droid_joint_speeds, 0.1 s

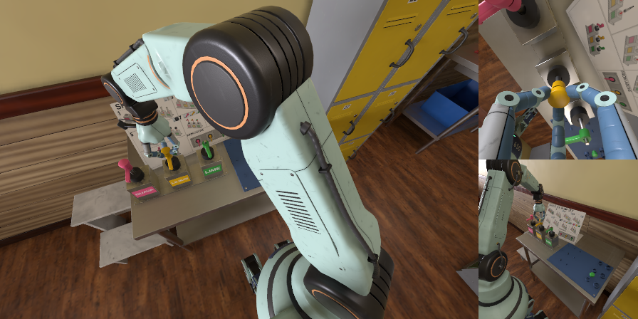R joints -31 29 84 -5 60 90, 468 284 202, 1 0 -100, 55 -83 0, 24, tips 0 -20 145, 19 10 146, -16 10 146. Torso joints 275. Base. Head -21 57. Camera 38 184 703, 51 -20 -84, -36 -93 0

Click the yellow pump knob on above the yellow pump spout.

[0.01, 0.06, 0.01, 0.00, -0.07, 0.00, 0.94, 0.000, 0.000, 0.000, 0.000, 0.000, 0.000, 0.000, 0.000, 0.000, -0.001, 0.000, 0.000, 0.00, 0.00, 0.00]
